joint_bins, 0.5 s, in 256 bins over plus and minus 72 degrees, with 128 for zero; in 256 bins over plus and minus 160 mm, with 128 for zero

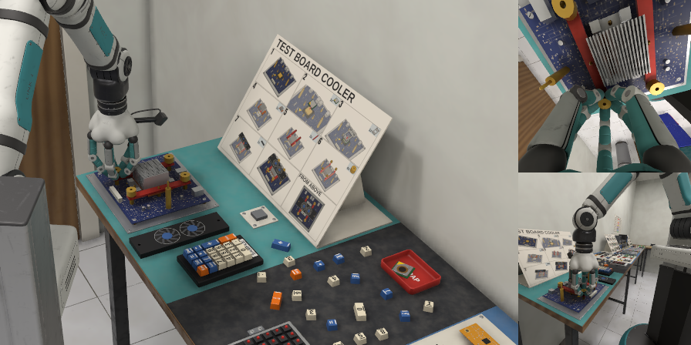R joints 10 35 105 0 40 -150, 576 -94 51, 0 0 -100, -76 65 0, 15, tips 0 -15 147, 14 -5 146, 9 12 147, -9 13 146, -15 -5 147. Torso joints 708. Base. Camera -953 -409 1085, 83 1 -56, 3 -100 4

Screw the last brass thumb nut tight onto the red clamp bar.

118 125 135 93 119 171 1 128 128 128 128 128 128 128 128 128 128 128 128 128 128 128 128 128 128 128
